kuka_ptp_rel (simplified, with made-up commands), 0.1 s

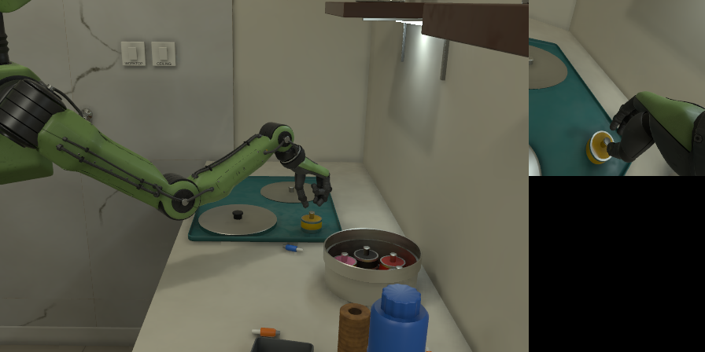R joints 47 7 69 -77 7, 721 -232 87, 6 -1 -100, 98 -18 6, 20, tips 15 29 124, 24 64 125, 6 65 125, -10 40 66. Torso joints 690. Base. Camera -164 -1216 585, 57 76 -31, 80 -59 1

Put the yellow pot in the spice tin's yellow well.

PTP_REL {A1 0.01, A2 -0.06, A3 -0.01, A4 0.00, A5 0.00}
GRIP(20.6)
